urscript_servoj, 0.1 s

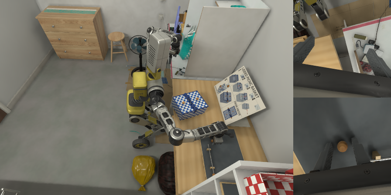R joints 123 76 -122 90 -84 85 18, 436 -470 22, 10 -1 -99, -10 -100 0, 40. L joints -1 120 41 127 138 -100 16, 248 262 191, -3 2 -100, 58 81 0, 110. Torso joints 233. Base. Camera -78 -862 1068, 5 62 -79, 100 -7 1
servoj([2.1504, 1.3292, -2.1307, 1.5737, -1.4707, 1.4810, 0.3059]) # right
rq_move(162) # right
servoj([-0.0215, 2.0954, 0.7087, 2.2152, 2.4065, -1.7390, 0.2876]) # left
rq_move(0) # left
set_torso([0.233])
set_base([0.000, 0.000, 0.0000])

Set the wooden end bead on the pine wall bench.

servoj([2.1498, 1.3275, -2.1305, 1.5751, -1.4703, 1.4803, 0.3089]) # right
rq_move(254) # right
